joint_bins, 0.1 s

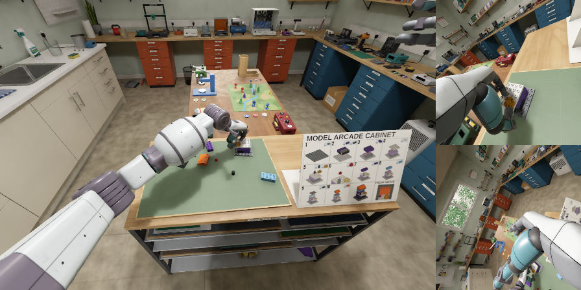R joints 26 60 37 136 -111 83 -54, 519 -417 617, 72 69 -12, 61 -70 -38, 119, tips 21 -14 152, 30 130 154, 6 130 155. L joints 66 13 -60 78 47 -59 4, 779 -152 71, 5 -4 -100, -67 74 -6, 18, tips 24 -31 133, 25 -86 135, 9 -53 89. Torso joints 546. Camera 141 -6 670, 72 -5 -69, -7 -100 0

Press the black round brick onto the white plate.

128 128 128 128 128 128 128 255 128 128 128 128 128 128 128 128 128 128 134 122 142 123 128 128 40 128 128 128 128 128 128 128 128 128 128
